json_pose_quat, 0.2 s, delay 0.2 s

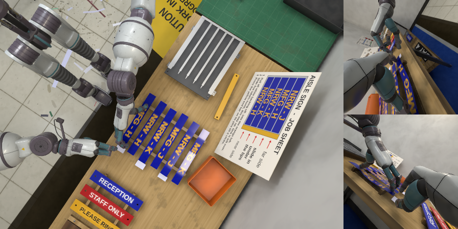R 484 -224 53, 57 24 -79, 73 29 62, 13, tips 22 35 153, 23 81 155, 9 54 93. L 522 -85 31, 52 1 -86, -7 100 -3, 119, tips 22 37 137, 30 -153 137, 6 -154 138. Base. Camera 670 -19 1041, -4 6 -100, 83 55 0
{"right": {"position": [0.484, -0.224, 0.053], "rotation": [0.181, 0.528, 0.783, 0.273], "gripper": 0.013, "thumb": [0.022, 0.035, 0.153], "index": [0.023, 0.081, 0.155], "middle": [0.009, 0.054, 0.093]}, "left": {"position": [0.522, -0.085, 0.031], "rotation": [0.268, -0.037, 0.963, -0.007], "gripper": 0.119, "thumb": [0.022, 0.037, 0.137], "index": [0.030, -0.153, 0.137], "middle": [0.006, -0.154, 0.138]}, "base": [0.000, 0.000, 0.000]}

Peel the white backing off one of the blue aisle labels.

{"right": {"position": [0.486, -0.223, 0.036], "thumb": [0.022, 0.034, 0.153], "index": [0.023, 0.082, 0.155]}, "left": {"position": [0.522, -0.085, 0.026], "rotation": [0.268, -0.038, 0.963, -0.009], "thumb": [0.022, 0.037, 0.136], "middle": [0.006, -0.153, 0.138]}}
